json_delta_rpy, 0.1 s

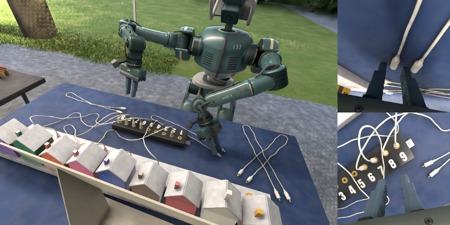R 465 -355 173, 20 -8 -98, -34 -94 1, 24. L 525 68 26, 30 55 -78, -88 48 0, 24. Base. Camera 1067 -26 597, -77 -19 -62, -29 96 7

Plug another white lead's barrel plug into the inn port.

{"left": {"position": {"x": 0.4, "y": 0.3, "z": -1.9}}}
